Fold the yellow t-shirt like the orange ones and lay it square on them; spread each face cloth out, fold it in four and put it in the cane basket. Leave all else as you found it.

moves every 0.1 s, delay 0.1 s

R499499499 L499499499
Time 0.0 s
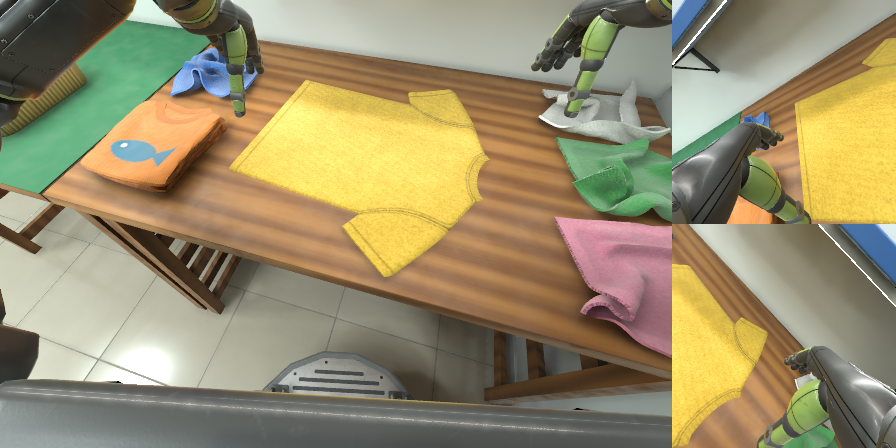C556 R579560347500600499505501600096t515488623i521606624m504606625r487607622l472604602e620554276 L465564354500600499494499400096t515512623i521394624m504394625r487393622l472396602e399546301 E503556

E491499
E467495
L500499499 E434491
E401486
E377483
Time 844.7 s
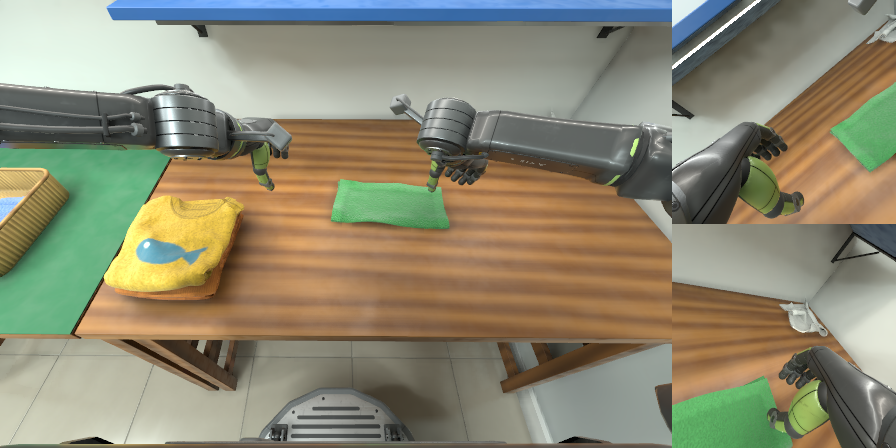C552 R555605358500599510581494559043t515518624i521576625m504576625r487577621l473579609e600551297 L470591351511598516479518404060t515491624i521416625m504416625r487415622l473413609e392527286 E500552

R500501496499515501500e489497507 L475490486499501500500e480498475
R499501496499514501500e488491507 L473491487
R501501496500515501500e489489506 L471491487
R501502496500515501500e489491506 L469491487500501500500
R500503497500514501500e488492506 L468491487e478515469
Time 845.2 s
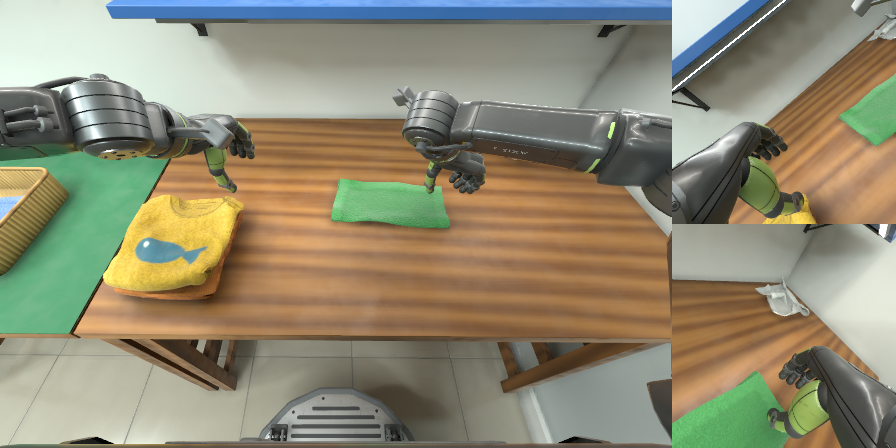C552 R555606356500600509594497534043t515518624i521576625m504576625r487577621l473579609e595548301 L455585344511598515478517404060t515491624i521416625m504416625r487415622l473413609e380527272 E500552

R500505498500514501500e488492506 L467492488500501501500e479521469
R500506498499514501500e487493506 L465493488
R500506498499514501500e488493505 L463492488500501500500
R500506497500513501500e488493505 L463493488
R501506498500512501500e488494505 L465494489499501500500
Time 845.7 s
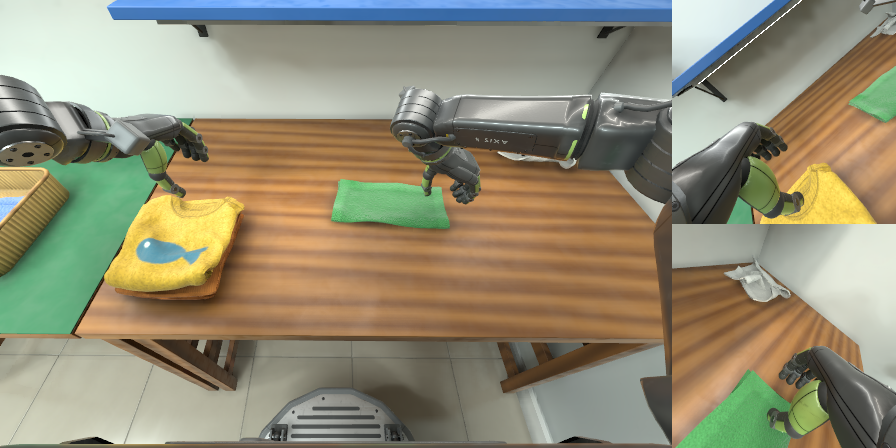C552 R555609355501600509600499508043t515518624i521576625m504576625r487577621l473579609e588544304 L436582338511598515476518405060t515491624i521416625m504416625r487415622l473413609e370538253 E500552

R501505499500511501500e489493504 L470494491
R501504499500508500500e493496502 L477495494500501501500
R501503499500505500500e494497502 L484496496
R501501499500503500500 L493498497
L499499498
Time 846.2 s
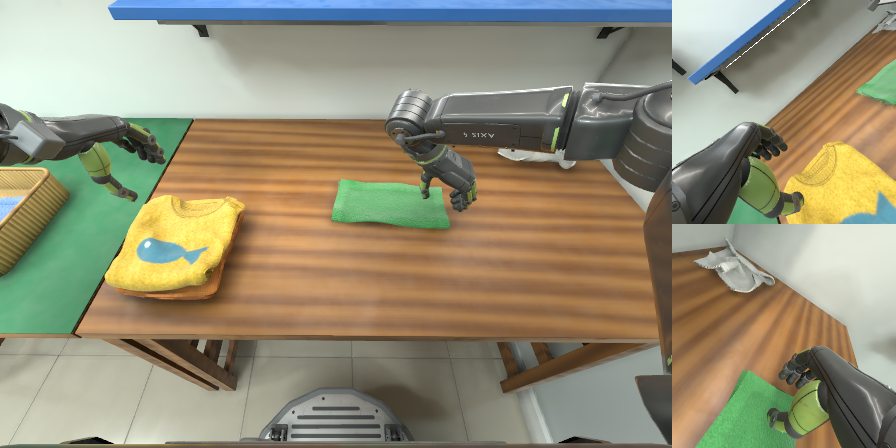C552 R556613354502600508600499490043t515518624i521576625m504576625r487577621l473579609e584541306 L421580334511598515475517405060t515491624i521416625m504416625r487415622l473413609e366547242 E500552

L501499499
hold
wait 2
R502499499 L502499499
R503500499 L503498499
hold
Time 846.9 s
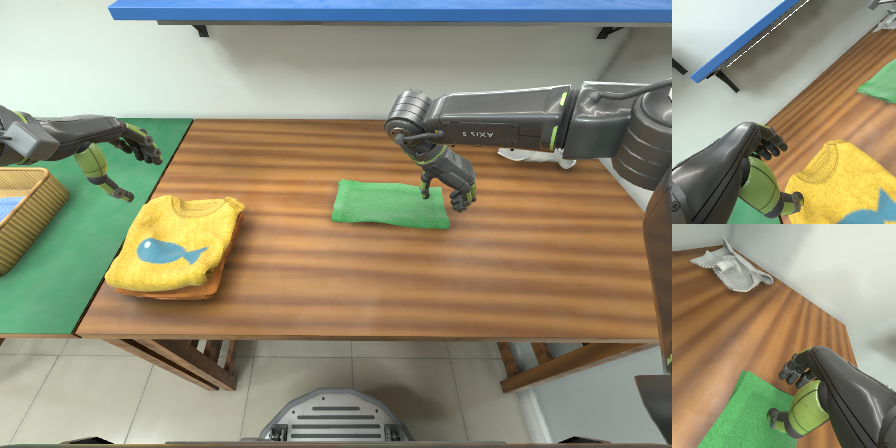C552 R556613354502600509599499489043t515518624i521576625m504576625r487577621l473579609e584541306 L421580334511598515475517405060t515491624i521416625m504416625r487415622l473413609e366547241 E500552

hold
L501499499
hold
R501501499
R501504500
R501508500
R501511500
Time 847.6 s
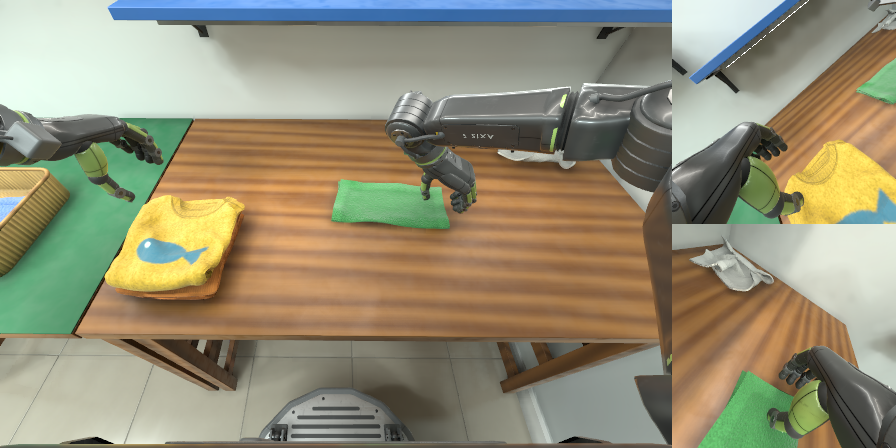C552 R556614355502600509599499489043t515518624i521576625m504576625r487577621l473579609e584542306 L421580334511598515475517405060t515491624i521416625m504416625r487415622l473413609e366547241 E500552

R501512500
R501510500
R501509500
R502508500
R502508499t501499501
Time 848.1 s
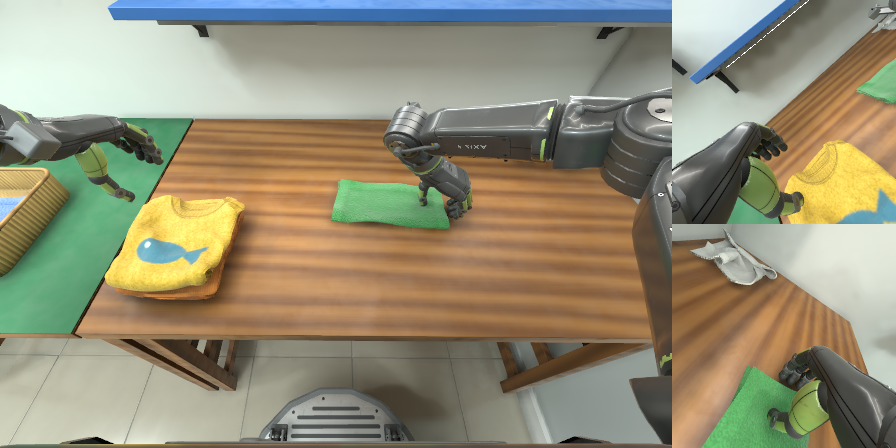C552 R556619355502600509599499489042t514519624i521576625m504576625r487577621l473579609e583545307 L421579334511598515475517405060t515491624i521416625m504416625r487415622l473413609e366547242 E500552

R502506499t501498501
R502505499
R502504499t501498501
R501504499
Rt501498501
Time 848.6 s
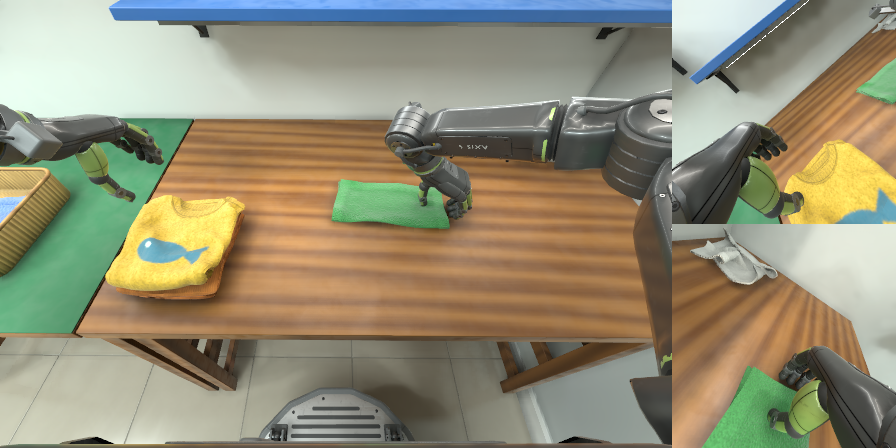C552 R556619355501600509599500489043t514518624i521576625m504576625r487577621l473579609e584545307 L421580334511598515475517405060t515491624i521416625m504416625r487415622l473413609e366547242 E500552

R501504499
hold
R501504499t502498501
Rt502498501
R501503499
hold
Rt502497500
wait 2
R500504499t501505500i500496500m500496500r500495500l500495500
R499504499t500505500
R498503500t500505500i500496500m500496500r500495500l500495500
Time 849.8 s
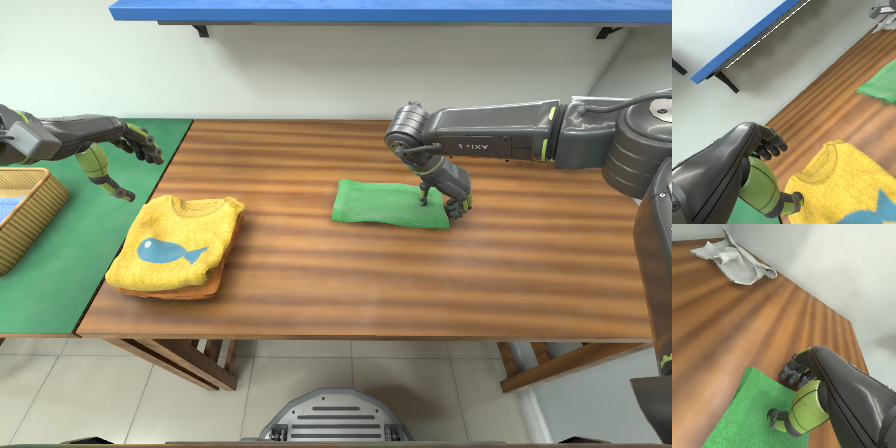C552 R556619355501600509599500489040t515519625i521574625m504574625r487574621l473576609e583545307 L421579334511598515475517405060t515491624i521416625m504416625r487415622l473413609e366547242 E500552

R499503500t500505500i500496500m500496500r500495500l500495500
R499504499t501504500i500496500m500496500r500495500l500495500
R499503499t501504500i500496500m500496500r500495500l500495500
R499503499t501504500i500496500m500496500r500495500l500495500
R498504499t501504500i500496500m500496500r500495500l500495500
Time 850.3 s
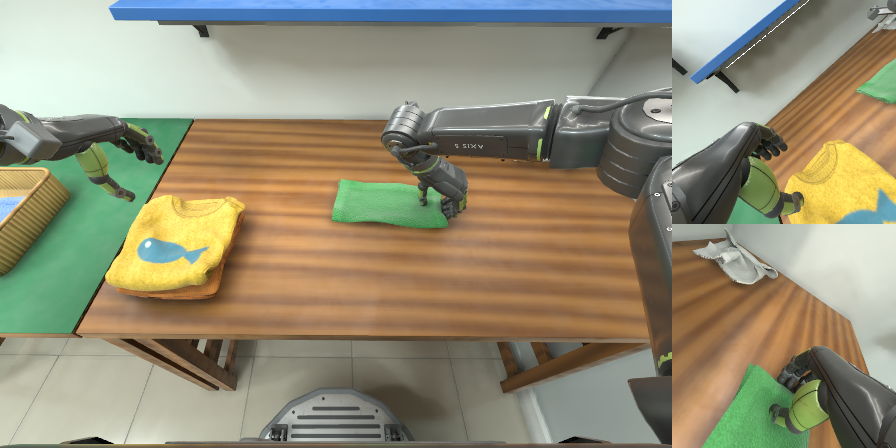C552 R555619356501600509599500489028t514524624i521568625m504568625r487567621l473569609e582545307 L421579334511598515475517405060t515491624i521416625m504416625r487415622l473413609e366547242 E500552

R498503499t501504500i500496500m500496500r500495500l500495500
R499503499t501504500i500496500m500496500r500495500l500495500
R499504499t500504500i500496500m499496500r500495500l500495500
R498503499t500504500i500495500m499496500r500495500l500495500
R498503499t501504500i500495500m500496500r500495500l500495500
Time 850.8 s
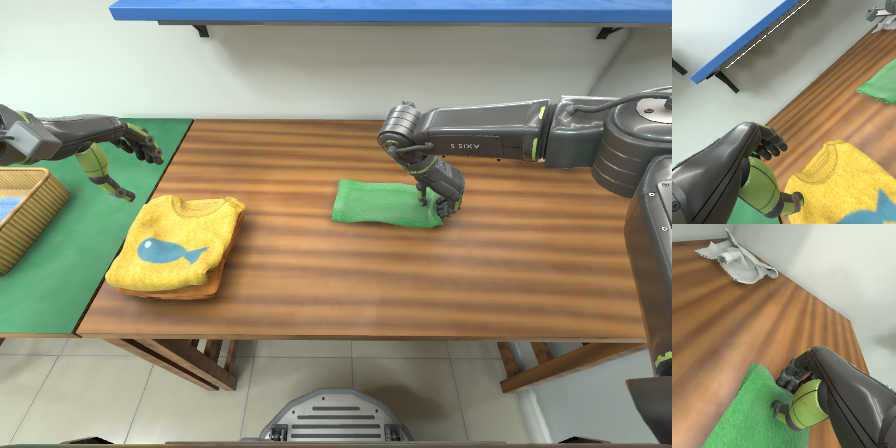C552 R553619356501600509599500489017t514530624i521563625m504562625r487559622l472561609e581545307 L421579334511598515475517405060t515491624i521416625m504416625r487415622l473413609e366547242 E500552

R498504499t500504500i500495500m500495500r500495500l500495500
Rt501504500i500494500m500495500r500495500l500495500
R500503499t501504500i500493499m500495500r501495500l500495500
Rt500503500i500492499m500495500r501494500l500495500
Rt501500500i500497499m500494500r500494500l500495500
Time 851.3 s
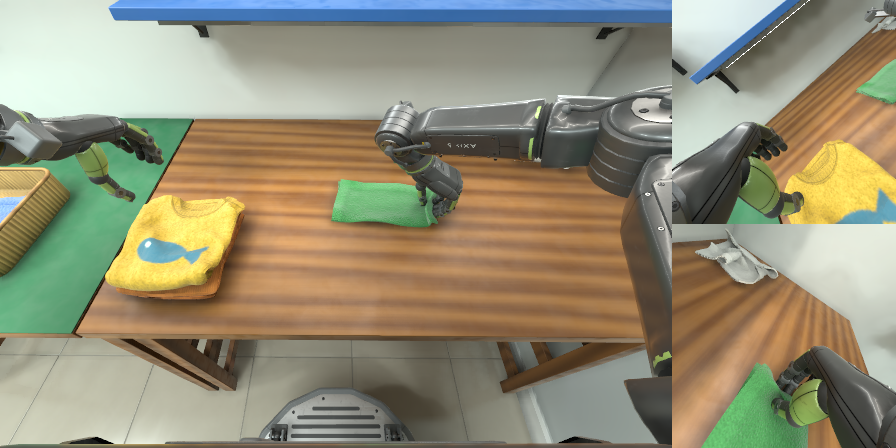C552 R553619356502600509599499489009t515533625i521558626m504556626r487552622l472553609e580545308 L421579334511598515475517405060t515491624i521416625m504416625r487415622l473413609e366547242 E500552

Rm500493499
Rm500492499
Rt501509498i499493498m501496498r500499499
Rt503525491i499485494m501493495
Rt505539482i498477490m502489493
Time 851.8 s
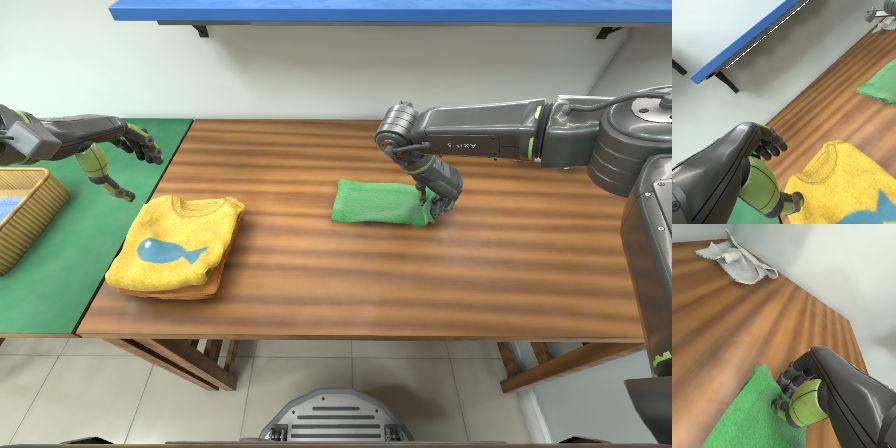C552 R553619356502600509599499489006t515533624i521555626m504553627r487547622l472549609e580545308 L421579334511598515475517405060t515491624i521416625m504416625r487415622l473413609e366547242 E500552

Rt506542478i498477489m501486492
hold
Ri497478489
R501503499t505539479i497477489m503485493
R501499499500500500500
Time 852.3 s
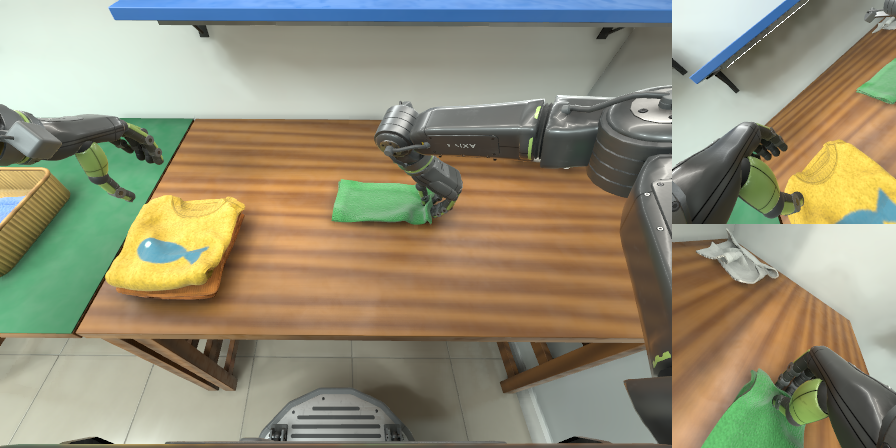C552 R552619356502600509599499489001t515536624i522553625m501552626r487548622l472549609e580545308 L421579334511598515475517405060t515491624i521416625m504416625r487415622l473413609e366547242 E500552

R499498499t505540478i497476489
R497498499t505541478m504485493
R495494499i497476488m504485492
R493489500i497475488
R491487500t505541477m502484491
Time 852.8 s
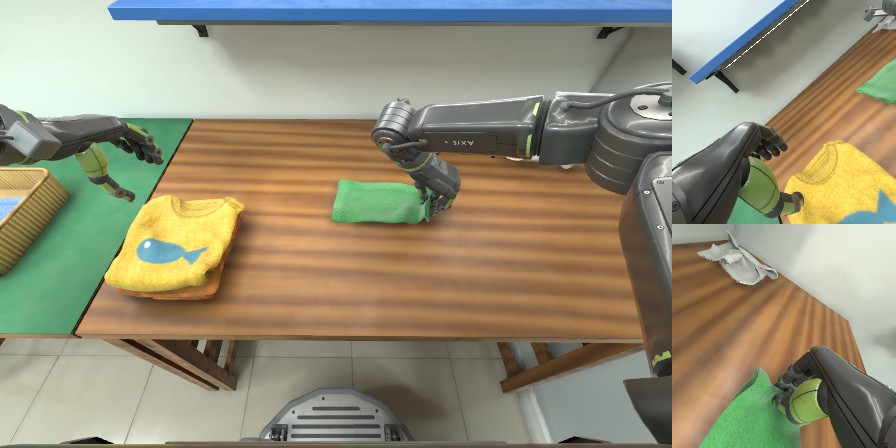C552 R551617356502600509599499489000t516537624i521553626m504552627r487547622l472549609e579544308 L421580334511598515475517405060t515491624i521416625m504416625r487415622l473413609e366547241 E500552

R491486500
R492487500e490490502
R491488501i497475487m503484491e488485501
R490489501t505542477
R490488500
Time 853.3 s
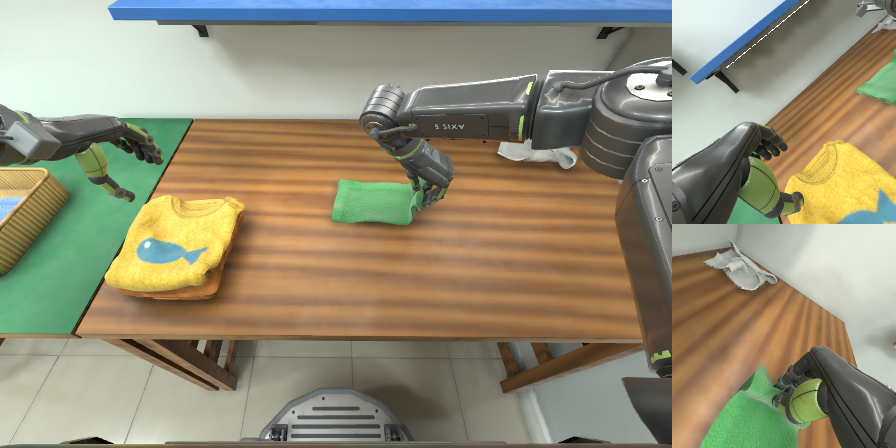C552 R545610356502600509599499489000t516537624i521552626m504551627r487547621l472549609e573539309 L421579334511598515475517405060t515491624i521416625m504416625r487415622l473413609e366547241 E500552

R490489500
R489490501
R488491500e487492501
R489491500e485487500
R490491500
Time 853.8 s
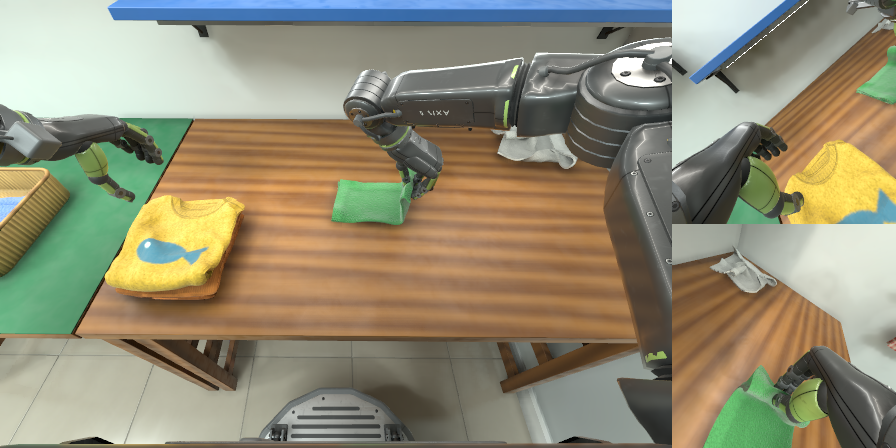C552 R539605357502600509599499489000t516537624i521552626m504552627r487547621l472549609e569536309 L421580334511598515475517405060t515491624i521416625m504416625r487415622l473413609e366547241 E500552

R491493500
R494495500
R496496500
R498497500
hold
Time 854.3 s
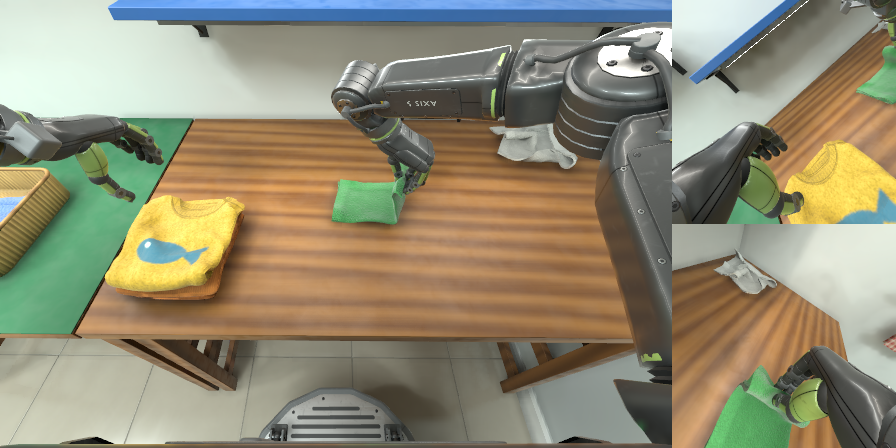C552 R535603357502600509599499489000t516537624i521552626m504552627r487547621l472549609e564534309 L421580334511598515475517405060t515491624i521416625m504416625r487415622l473413609e366547241 E500552

R501499499
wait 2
R498499499
R494499500
R489499500
R486500500
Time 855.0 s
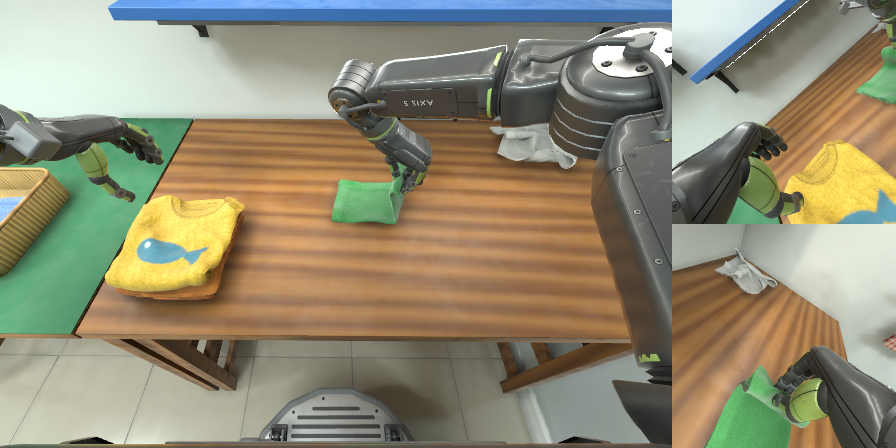C552 R533603358502600509599499489000t516537624i521552626m504552627r487547621l472549609e563534309 L421580334511598515475517405060t515491624i521416625m504416625r487415622l473413609e366547241 E500552

R486500500
R487500500500500501500
R488500501
R488501501500500501500
R489504501500500502500
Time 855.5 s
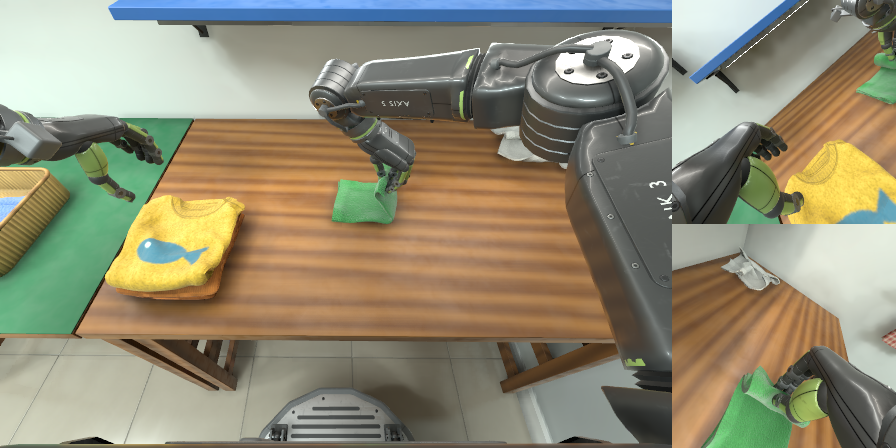C552 R526603358501600509599500489000t516537624i521552626m504552627r487547621l472549609e556535310 L421580334511598515475517405060t515491624i521416625m504416625r487415622l473413609e366547241 E500552

R489507500
R490509500501500503500
R490510500501500504500
R492510500501500504500
R492510500501500504500
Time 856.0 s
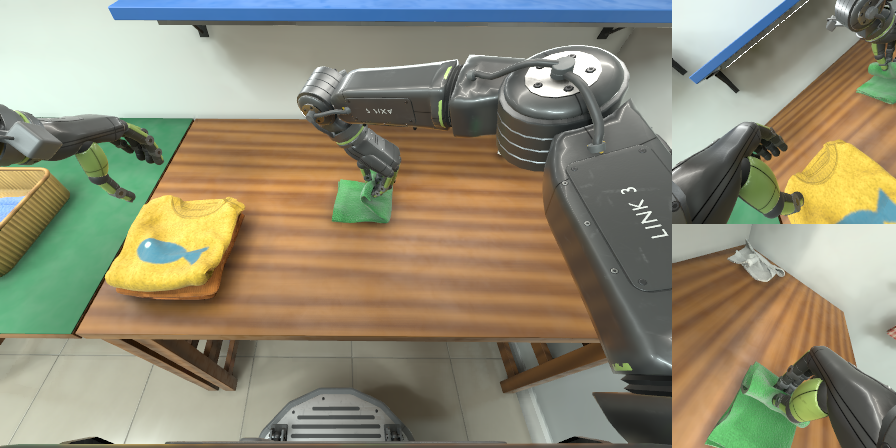C552 R519607359497600509599504489000t516537624i521552626m504552627r487547621l472549609e552539311 L421580334511598515475517405060t515491624i521416625m504416625r487415622l473413609e366547241 E500552

R494509500500500504500
R495508500500500503500
R497506500500500502500
R498504499501500502500
hold
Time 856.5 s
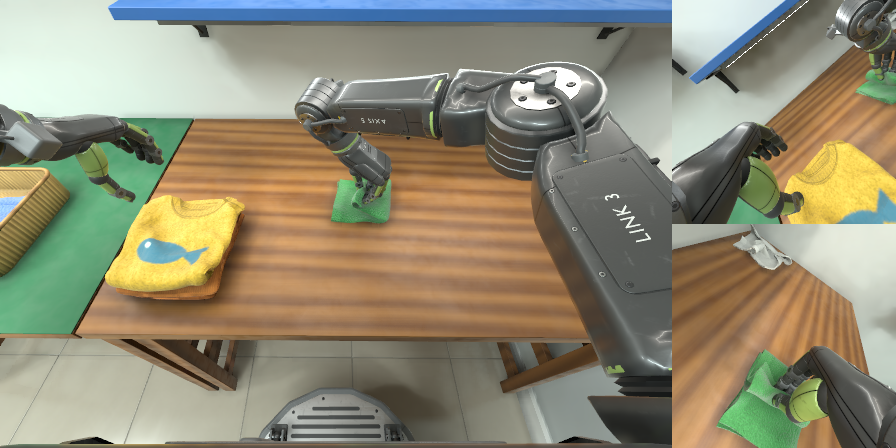C552 R515613359491599509599510489000t516537624i521552626m504552627r487547621l472549609e551542311 L421580334511598515475517405060t515491624i521416625m504416625r487415622l473413609e366547242 E500552

R501500499
hold
hold
Rt504536481i498479490m501487493r500503501l499503501
Rt501513494i499500498m500506498r499513502l497514503
Rt499483501i500523501m499526500r498531501l498529502
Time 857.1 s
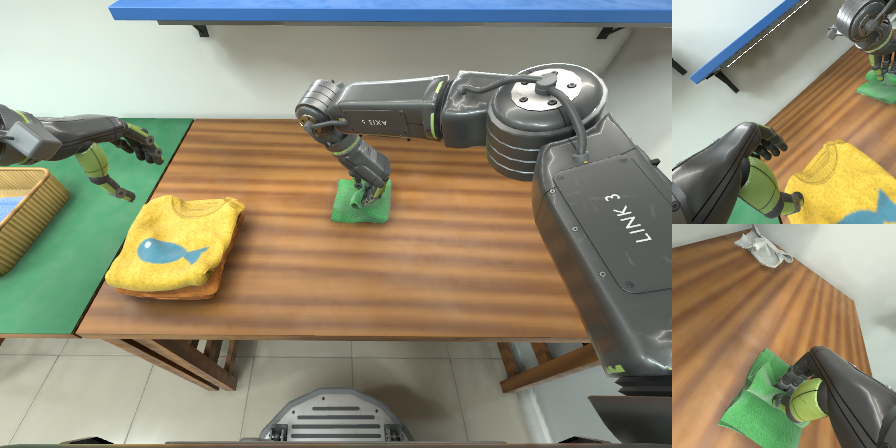C552 R515613359490599510599511489000t516537624i521552626m505552627r487549622l472550610e551542311 L421580334511598515475517405060t515491624i521416625m504416625r487415622l473413609e366547242 E500552

Rt499470501i500532500m499526499r499530500l500530500
Rt500466500i500527498m500521498r501519499
Rt500481499i500514498m500513498r502511498l502509498
Rt500495499i500504499m500506499r502506499l502506498
Rt500501500
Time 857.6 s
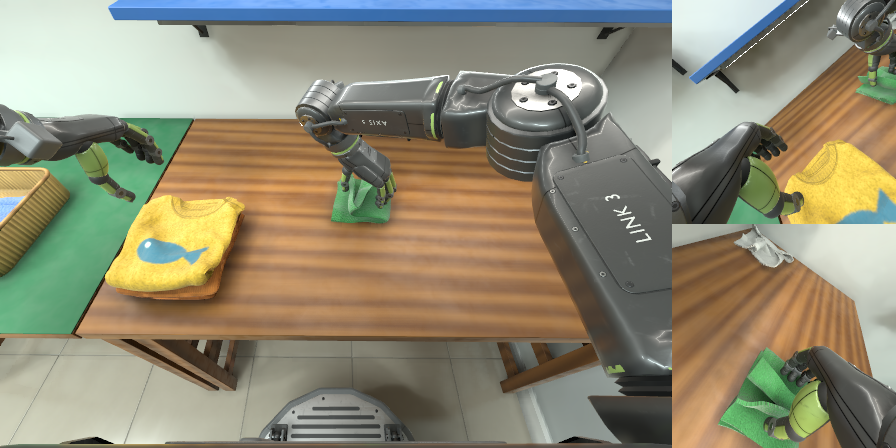C552 R515613359490599510599511489062t515507624i521585625m504583625r487582622l471583610e551542311 L421580334511598515475517405060t515491624i521416625m504416625r487415622l473413609e366547241 E500552

R500499499t500502500i500499500
R499499500i500499500
R498499500
R497499499
R497498499
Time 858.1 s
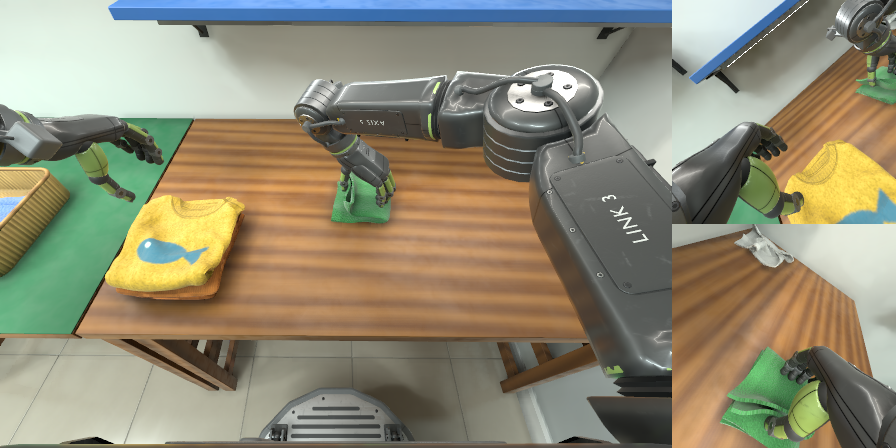C552 R514613360490599510599511489060t515509624i521584625m504584625r488585622l473587609e550543311 L421580334511598515475517405060t515491624i521416625m504416625r487415622l473413609e366547241 E500552

R497498499
R498499499
R498499499
R498498500
R498498500
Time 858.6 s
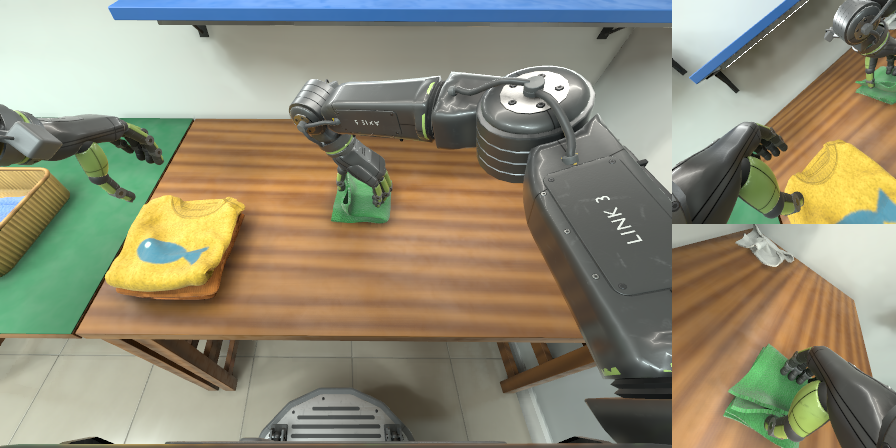C552 R512613360490599510599511489060t515509624i521584625m504584625r488585622l473587609e549543311 L421580334511598515475517405060t515491624i521416625m504416625r487415622l473413609e366547241 E500552

R498499499e496505501
R497499499e498507500
R497499500e497507500
R498499500e498507500
R498498499500500500500e498506500
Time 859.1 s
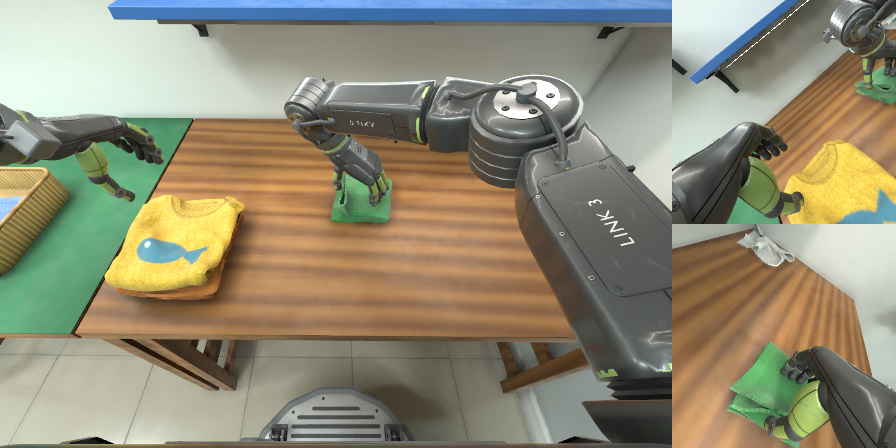C552 R511613360490599510599511489060t515509624i521584625m504584625r488585622l473587609e547545311 L421579334511598515475517405060t515491624i521416625m504416625r487415622l473413609e366547242 E500552

R498499499e497507500
R497499500e495506500
R497498499e496505500
R499498499
hold
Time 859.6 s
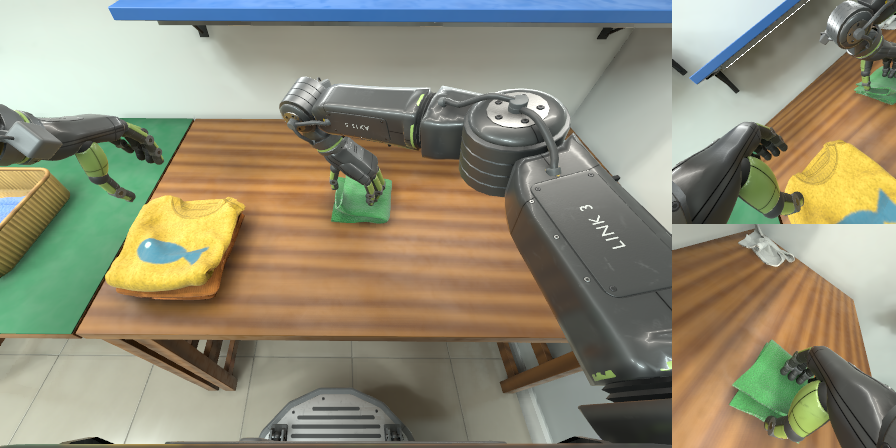C552 R509613360490599510599511489060t515509624i521584625m504584625r488585622l473587609e546548311 L421580334511598515475517405060t515491624i521416625m504416625r487415622l473413609e367547242 E500552

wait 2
R499498499500500502500
R496498498501500504500e505504500
R493497497501499506500
R492497497501499507500
R490497497501500506500
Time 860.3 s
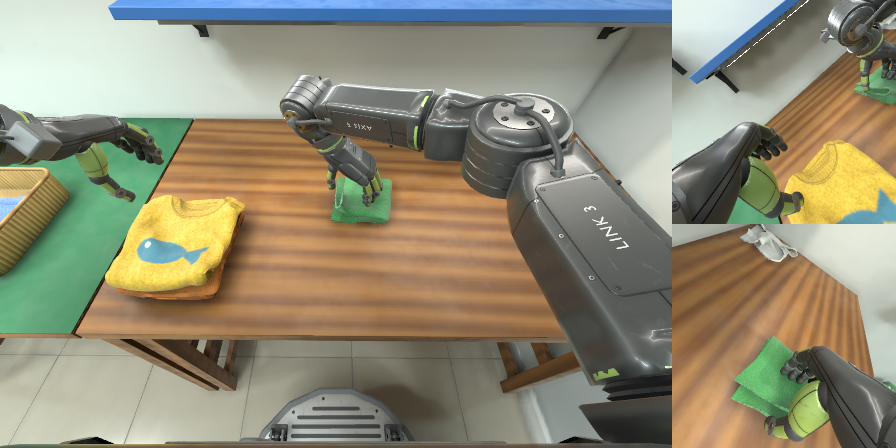C552 R507612360485598510598516490060t515509624i521584625m504584625r488585622l473587609e548549312 L421580334511598515475517405060t515491624i521416625m504416625r487415622l473413609e367547241 E500552

R490498497500500505500
R489498498500500504500
R489498498501500504500e496506500
R489499498
R489499498500500501500
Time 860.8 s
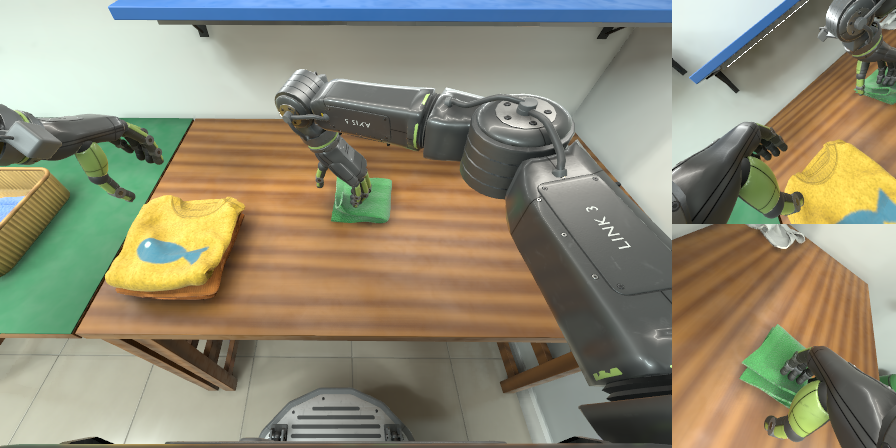C552 R500611359476596512596525490060t515509624i521584625m504584625r488585622l473587609e548550312 L421579334511598515475517405060t515491624i521416625m504416625r487415622l473413609e367547242 E500552

R487499499
R487499500
R490499500
R493497499
R495494499500500499500
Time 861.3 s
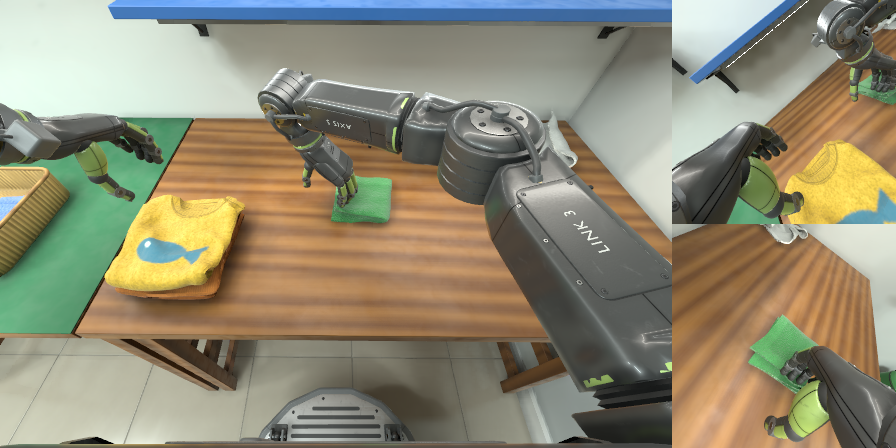C552 R493611359476596511596526490060t515509624i521584625m504584625r488585622l473587609e541551311 L421579334511598515475517405060t515491624i521416625m504416625r487415622l473413609e367547242 E500552

R496490499500500498500
R497488499500500498500
R498488498500500498500
R500490498500500498500
R501492499500500498500
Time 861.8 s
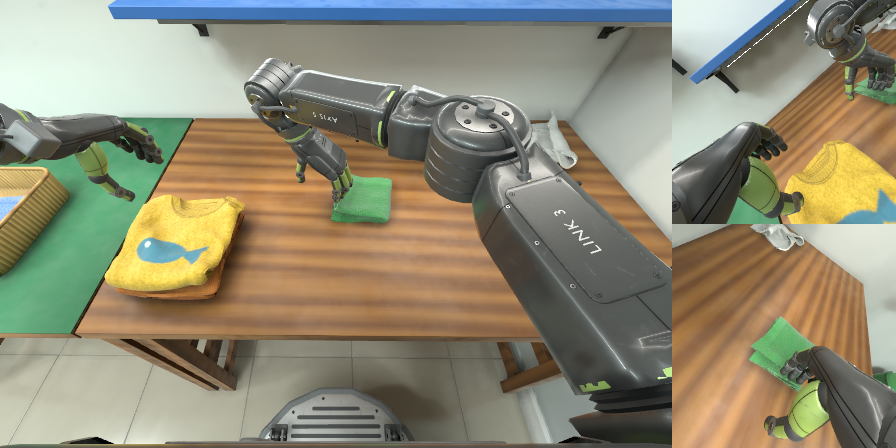C552 R491607359479597511597523490060t515509624i521584625m504584625r488585622l473587609e536549310 L421579334511598515475517405060t515491624i521416625m504416625r487415622l473413609e367547242 E500552

R501495499
hold
hold
R507496496500499499500 L501499499500499500500t500494500i500505500m500505500r500505500l500504500
R515492492500497498500 L502499499500498500500
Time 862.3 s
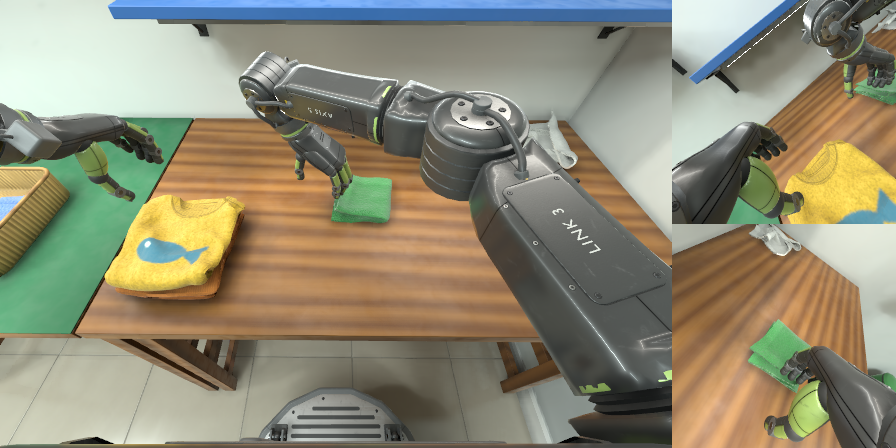C552 R491605359480597511597521490060t515509624i521584625m504584625r488585622l473587609e535548309 L421579334511598515475517405060t515491624i521416625m504416625r487415622l473413609e367547242 E500552

R524487488500494496500 L503498499500497500500i500505500m500505500r500505500l500503500
R530484485500492495500 L504498499500496500500t500495500m500501500l500503500
R532484484500492495500e534480501 L505499499500495500500t501484498i500508499m500503499
R532485484500491495500e530472498 L506499499499494500500t500495500i500503500m500501500
R533487484499490494500e528467494 L507499499499493500500t500504500i500499500
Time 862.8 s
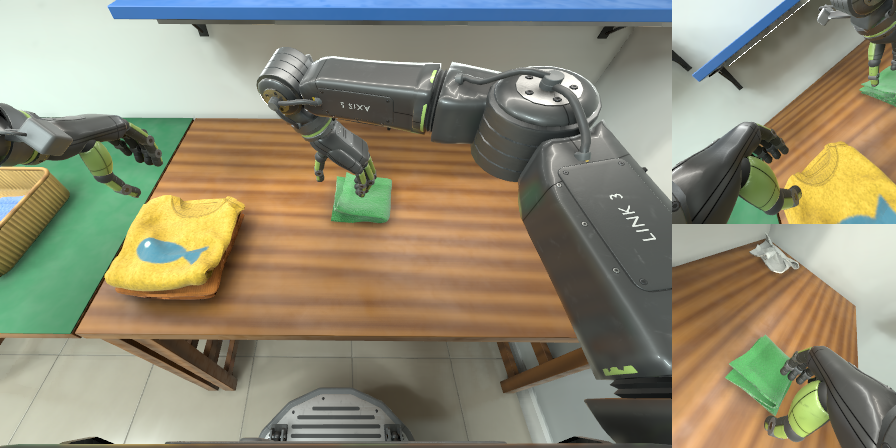C552 R503599353486599510599514501060t515509624i521584625m504584625r488585622l473587609e550541311 L422579334510598515481517403044t515481624i521423625m504421625r487420622l473419610e367546242 E500552

R534488484499489495500e528467491 L507500500499492501500t499509501
R536488485500488495500e532474490 L509500500499492501500
R538488485500487495500e534475487 L511499500499491500500
R540489485500486495500e534474484 L512499501499490500500
R539489484500485495500e536479482 L513500502499489500500
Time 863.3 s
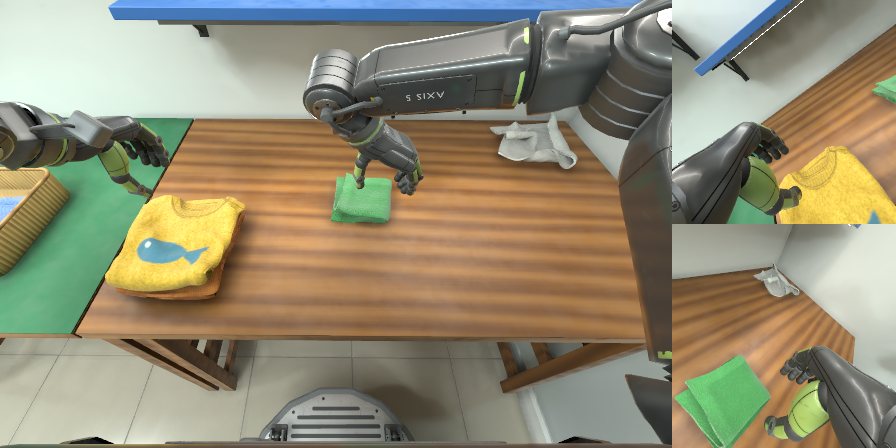C552 R523593345494600508597504523060t515509624i521584625m504584625r488585622l473587609e568525306 L426580334508599514496515401047t515485624i521422625m504422625r487421622l473419610e368541248 E500552

R537490485501485496500 L514500502498488500500
R536492487501486496500 L516500502498488500500
R533493490501487496500 L517500503498488500500
R528494491501488497500 L517501503498487500500
R524495492501490498500 L518501504498487499500
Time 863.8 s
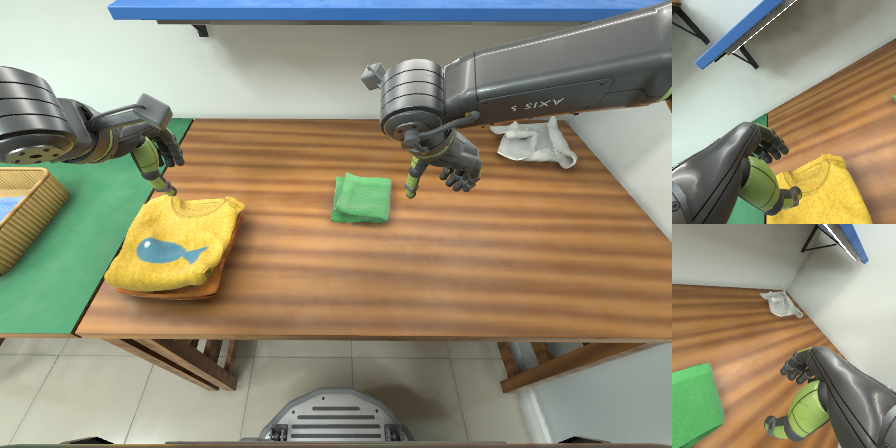C552 R542588338500600508588496548060t515509624i521584625m504584625r488585622l473587609e588518296 L434580336505599512517511402048t515485624i521422625m504422625r487421622l473419610e373532260 E500552

R522496492501491498500 L519502504498487499500e522479529
R521496493501491498500 L521503505498486499500
R521497494501491499500 L522504507498485499500
R520497494501491499500 L524506508497485498500
R519496494501492499500e524510481 L525506509497485498500
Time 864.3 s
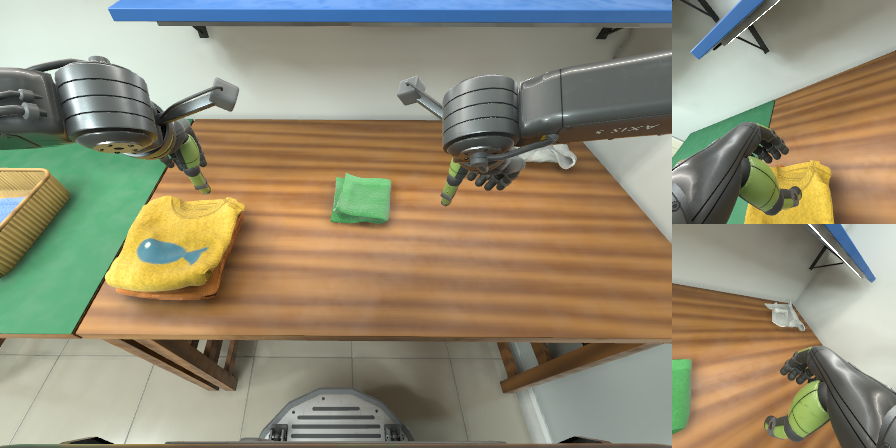C552 R554587334501599510577493563060t515509624i521584625m504584625r488585622l473587609e602519286 L444583339504599509542507410048t515485624i521422625m504422625r487421622l473419610e385522276 E500552

R517497495501493499500e522510482 L526507509497485498500
R516497495501493499500 L527508509498485498500
R514497496501494499500 L527509510498484497500e538497527
R511498496501495500500 L528510510498484497500e538499525
R508498497500496500500 L528509510498485497500
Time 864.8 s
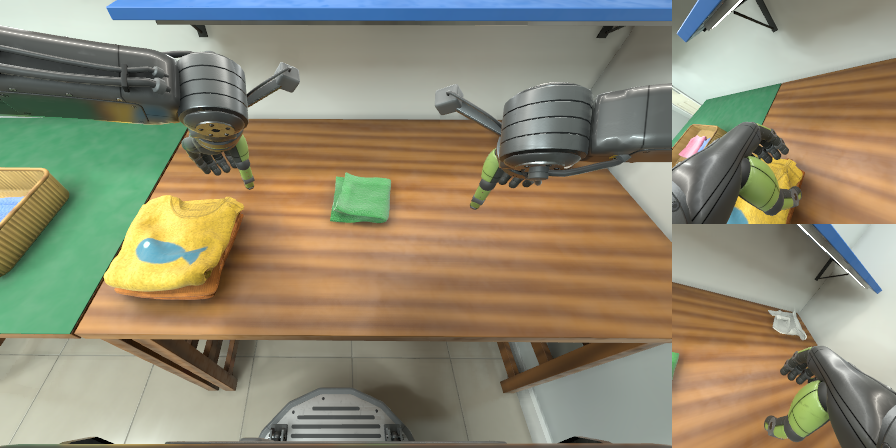C552 R563585332501599512567490573060t515509624i521584625m504584625r488585622l473587609e613523276 L458587344506600506567500426048t515485624i521422625m504422625r487421622l473419610e404519292 E500552

R505498498500497499500 L528509511498485497500
R502499498 L528510511498485497500
L529510512498485497500
L530510513499484496500
L532512513499484496500
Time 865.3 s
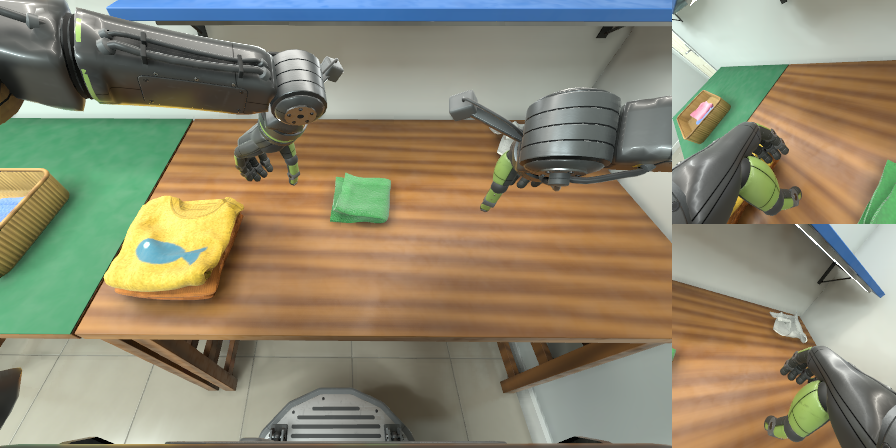C552 R566585331501599512564490576060t515509624i521584625m504584625r488585622l473587609e617524273 L474593351510599504585493448048t515485624i521422625m504422625r487421622l473419610e425523304 E500552

L532513514499485496500e542515511
L532514514499485496500
L531515512500486497500
L530516510500487497500
L525517508500489497500e531529503
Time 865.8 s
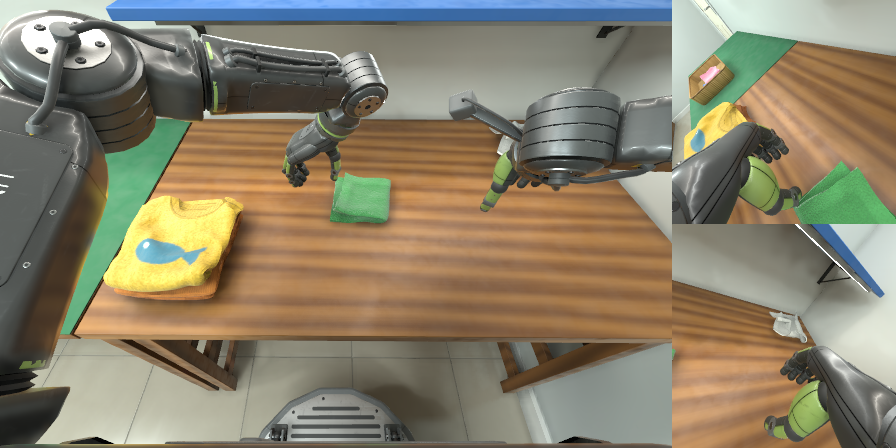C552 R566585331501599512564490576060t515509624i521584625m504584625r488585622l473587609e616524273 L493601358515599505596487475048t515485624i521422625m504422625r487421622l473419610e447533309 E500552

L519517505500492497500e522530502
L513514503501495498500e517523501
L508510501501497499500e512516500
L504505500
L501501499500499500500
